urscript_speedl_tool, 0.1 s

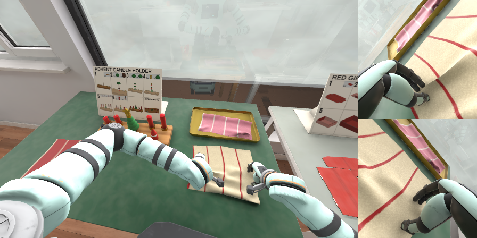R 280 576 210, 0 100 1, 17 -1 99, 43, tips 12 10 104, 18 63 105, 4 68 105. L 69 575 252, 0 100 0, -17 0 -98, 13, tips 12 -25 105, 18 -50 105, 3 -51 106. Base. Head 15 38. Camera 588, -3 72 69, 100 4 0

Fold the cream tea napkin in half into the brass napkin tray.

speedl(in_tool([0.000, 0.000, 0.000, 0.00, 0.00, 0.00]), a=5) # right
rq_move(176) # right
set_thumb([0.000, 0.000, 0.000]) # right
set_index([0.000, -0.016, 0.000]) # right
set_middle([0.000, -0.010, 0.000]) # right
speedl(in_tool([0.000, 0.000, 0.000, 0.00, 0.00, 0.00]), a=5) # left
rq_move(255) # left
set_thumb([0.000, 0.019, 0.002]) # left
set_index([0.000, 0.016, 0.001]) # left
set_middle([0.000, 0.019, 0.001]) # left
set_base([0.000, 0.000, 0.00])
set_head([0.00, 0.00])
